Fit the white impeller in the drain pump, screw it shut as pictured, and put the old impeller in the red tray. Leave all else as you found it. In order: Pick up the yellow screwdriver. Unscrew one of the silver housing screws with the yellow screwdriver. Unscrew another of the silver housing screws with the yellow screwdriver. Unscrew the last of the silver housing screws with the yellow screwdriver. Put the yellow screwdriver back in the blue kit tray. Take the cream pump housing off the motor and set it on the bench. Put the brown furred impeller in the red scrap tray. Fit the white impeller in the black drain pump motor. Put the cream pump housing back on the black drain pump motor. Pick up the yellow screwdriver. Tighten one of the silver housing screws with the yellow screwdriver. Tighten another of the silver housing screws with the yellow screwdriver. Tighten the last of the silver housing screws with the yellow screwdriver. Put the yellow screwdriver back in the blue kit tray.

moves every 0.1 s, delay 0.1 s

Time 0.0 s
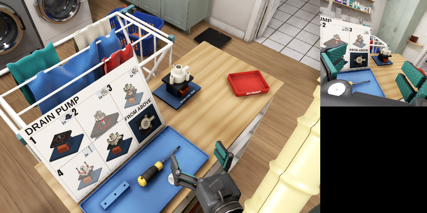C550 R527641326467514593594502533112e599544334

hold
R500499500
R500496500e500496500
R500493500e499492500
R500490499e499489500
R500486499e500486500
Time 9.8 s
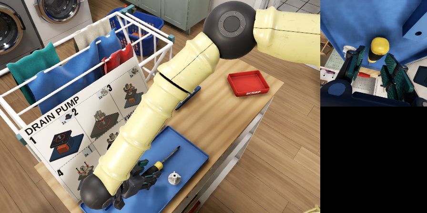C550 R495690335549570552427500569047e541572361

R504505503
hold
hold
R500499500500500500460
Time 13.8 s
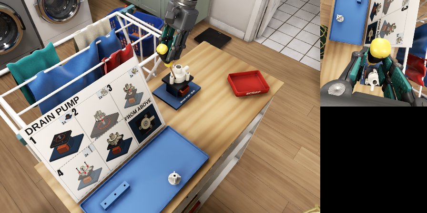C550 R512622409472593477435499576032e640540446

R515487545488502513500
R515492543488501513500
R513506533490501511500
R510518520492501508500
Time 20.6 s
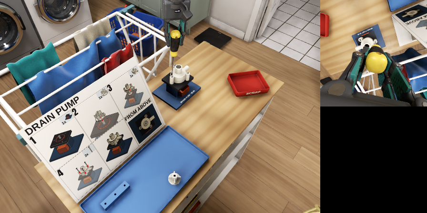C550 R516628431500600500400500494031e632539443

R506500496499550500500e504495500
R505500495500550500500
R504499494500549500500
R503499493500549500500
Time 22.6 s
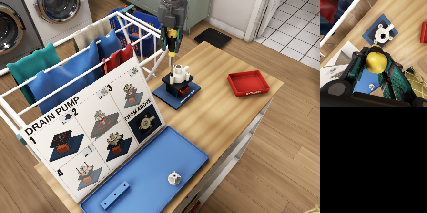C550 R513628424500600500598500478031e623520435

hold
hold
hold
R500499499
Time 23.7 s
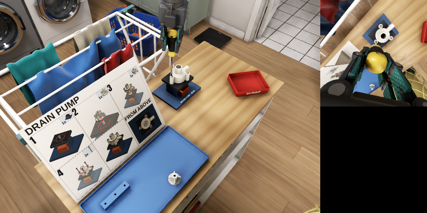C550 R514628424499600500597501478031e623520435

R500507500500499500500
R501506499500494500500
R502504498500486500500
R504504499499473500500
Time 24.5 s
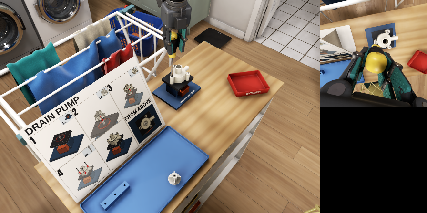C550 R516630423500600501590500543031e625524437

R506504503499449499500e512517509
R506504505499450499500
R505504506499450500500
R504504506500450500500
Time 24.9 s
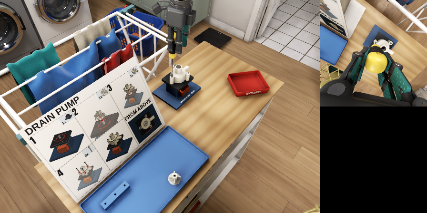C550 R519630425500600500535500594031e630529440

R502504506500450499500
R500504507500450499500
R499504507500450499500
R498504507500450500500
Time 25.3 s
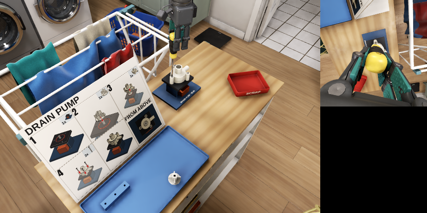C550 R519629428500600500460500592031e633533442

R497504506500450500500
R496504505501450500500
R495504504501450500500e497511502
R494504503501450500500e497512502
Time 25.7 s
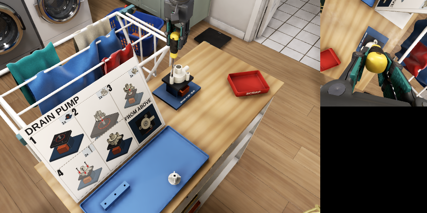C550 R518629431500600499408501539031e633537443

R493504502501450500500e496510501
R493504501500450500500
R492504500500450500500
R493504497501449501500
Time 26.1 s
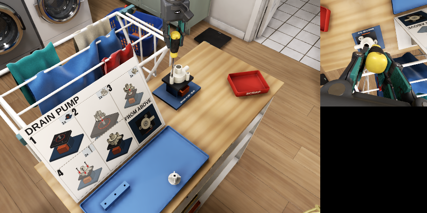C550 R515629432501600499406501465031e631541444

R493504496501448501500
R494503496500448501500
R495501495499449501500
R496499495499456501500
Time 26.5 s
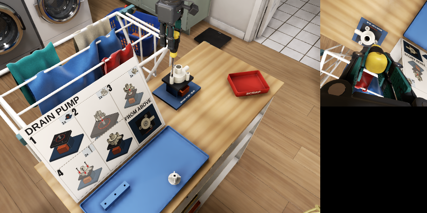C550 R512629430501600500459501409031e628543443

R498495496500476501500
R500493499500502501500
R502494502500528501500e504498501
R504498505500545500500e504498501
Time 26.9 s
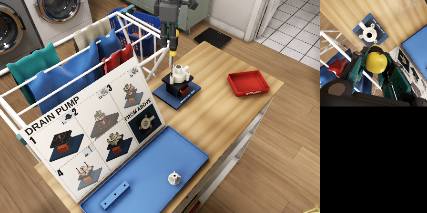C550 R512628429500600500477500403031e628543443

R505500505500550500500
R506500504500550500500
R507499502500549500500
R507498501500550500500
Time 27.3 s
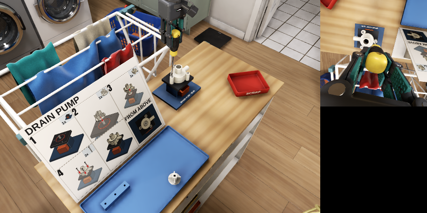C550 R514628432500600500416500445031e630541444

R507500499500550500500
R506500498500549500500
R506499497500549500500
R506499495500549500500e505495500
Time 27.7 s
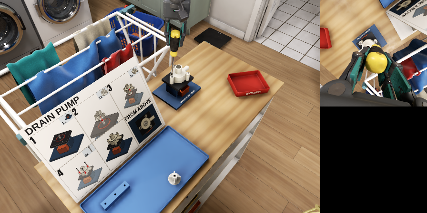C550 R517628431500600500402500518031e632538443

R506499494500550500500
R504499494500550500500
R502499493500549500500
R502500492500549500500
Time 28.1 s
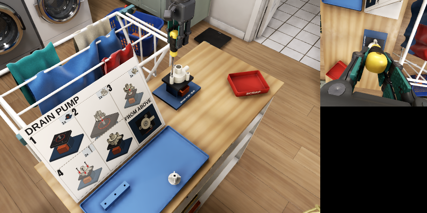C550 R519628429500600500441500581031e634535443

R500499492500550501500
R499500492500550501500
R498500493500550500500
R496499494500550500500
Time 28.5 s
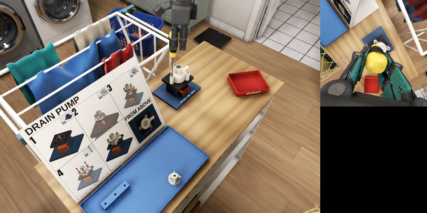C550 R519628426500600500514500599031e632530441

R495499494500550500500
R495499494500549500500e491493495
R493499496500550501500
R493500498500551501500
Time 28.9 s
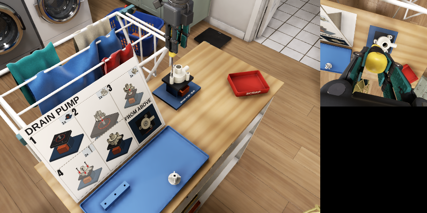C550 R517628424500600500579500562031e629526439

R493499499500552500500
R492499500500552500500
R493499500501543500500
R497500500501523500500
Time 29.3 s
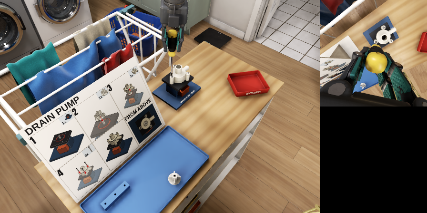C550 R514628424500600500599500489031e624521435

R499499500
R501499500500501500500
hold
hold
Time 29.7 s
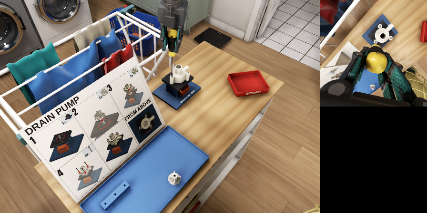C550 R514628424500600500597500476031e622519434

R500500500
R501502500
R501505500
R500507500500499500500
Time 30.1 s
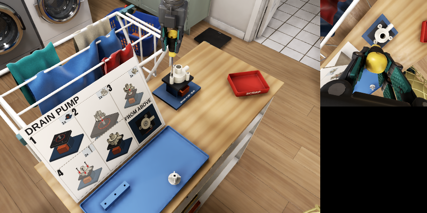C550 R514629424500600500597500476031e622519434

R501505499500493500500
R502504498500485500500
R504504499499473500500
R505504499499462500500
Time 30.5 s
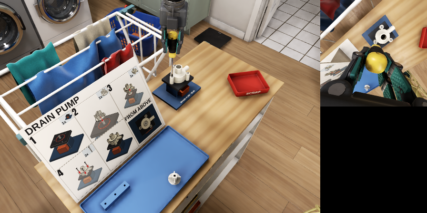C550 R514629423500600501600500493031e622520435

R507504500499454500500
R508504501499449500500
R507504502500449500500
R506504503500449499500
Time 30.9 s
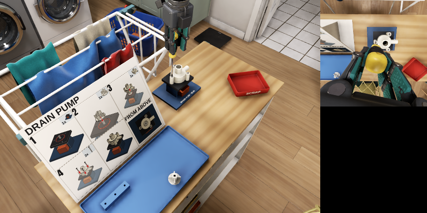C550 R517629424499600501580500559031e627525438

R505504504500449499500
R505504505500450499500e510517508
R504504506500450499500e508516507
R503504507500450499500
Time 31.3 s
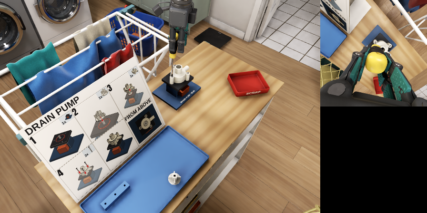C550 R519629426499600501517500599031e631530441

R501504508500450499500
R499504507500449499500
R498504506501450499500
R497504506501450499500
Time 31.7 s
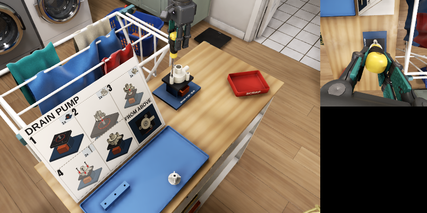C550 R519629429500600499444500583031e634534443

R496504505501450499500
R495504504501450500500
R494504503501449500500
R493504502501450499500e495512501
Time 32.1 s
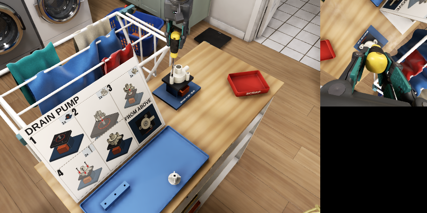C550 R518629431500600499402500522031e633538443

R493504501501449499500
R493504500501450500500
R493504498501449500500
R493504496501448500500
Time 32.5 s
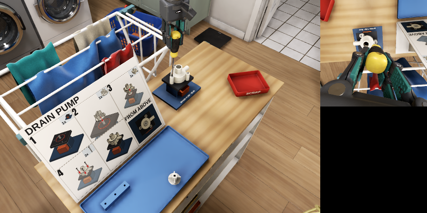C550 R514629432500600499415500448031e631541444

R494503495501447500500
R495501495500448500500
R497499495500456500500
R499495497500476501500
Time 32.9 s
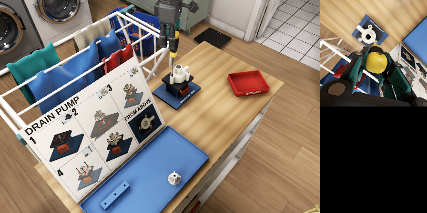C550 R512629429501600500476500403031e628543443

R500493500500501501500
R502495503500528500500
R504498504500545500500e504498501
R505499504500550500500
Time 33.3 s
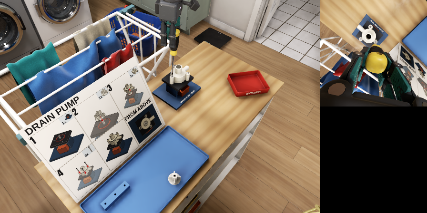C550 R512628430500600500460500408031e629542443

R506500504500550500500
R506500502500549500500
R507499500500549500500
R507499499500549500500
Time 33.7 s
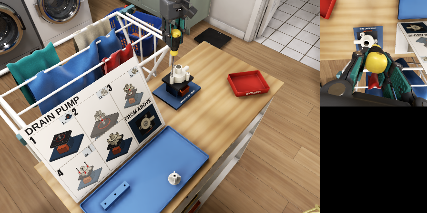C550 R515628432500600500408500461031e631540444

R507499498500550500500
R507500497500550500500
R506500496500549500500
R505499495500550500500
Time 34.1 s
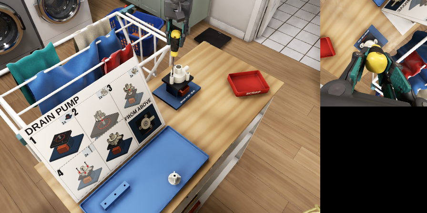C550 R518628431500600500407500536031e633537443

R503498493500550500500e502494499
R503499492500550500500
R502500492500549500500
R500499492500549501500
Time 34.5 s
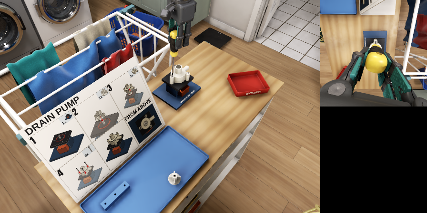C550 R520628428500600500458500591031e634534443

R499499493500550501500
R497499493500550500500
R497500493500549500500
R495500494500550500500
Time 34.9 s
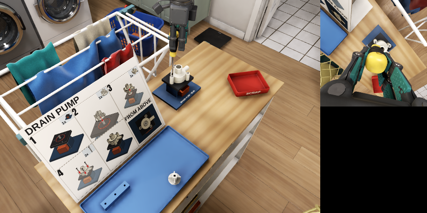C550 R519628425500600500532500595031e632529441

R494499495500550500500
R493499496500550501500
R493500497500551501500
R493499499500552500500
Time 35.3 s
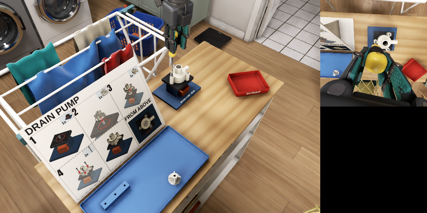C550 R517628424500600500589500546031e627524438

R493499500500552500500
R494499500500544500500
R496499500501523500500e492489492
R499499500501506500500e496493495
